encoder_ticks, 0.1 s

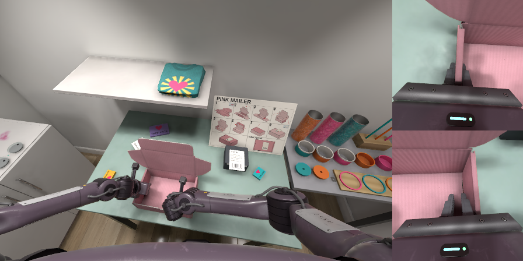R joints 34 4 -95 71 -24 -78 120, 375 38 37, 48 -23 -85, -14 -97 18, 15. L joints 26 55 -79 89 -15 -29 83, 419 262 22, 39 -9 -92, -18 -98 2, 10. Torso joints 930. Base. Camera 128 4 835, 62 1 -78, 2 -100 0
2432,2098,963,2855,1779,1159,3411,15,2349,2677,1149,3064,1880,1718,2992,10,930,0,0,2048

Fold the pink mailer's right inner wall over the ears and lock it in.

2433,2093,945,2823,1790,1173,3410,20,2340,2675,1137,3038,1920,1733,2969,9,930,0,0,2048
